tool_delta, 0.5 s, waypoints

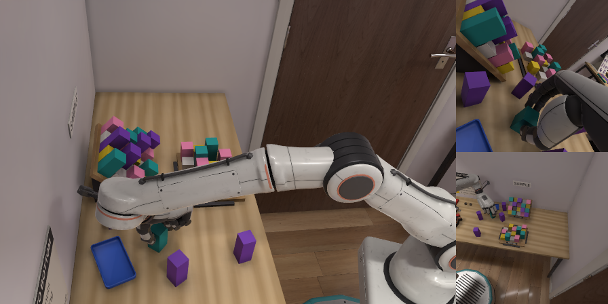R -74 828 628, 2 100 3, 48 -4 88, 36, tips 21 37 176, 33 95 178, 9 94 178, -14 57 94, -30 56 85. Base. Camera 892, 8 66 75, 99 -12 0

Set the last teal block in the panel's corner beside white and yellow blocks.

R500500500500500500481t501518496i499491498m500490497r500500497l501500497 B500500500
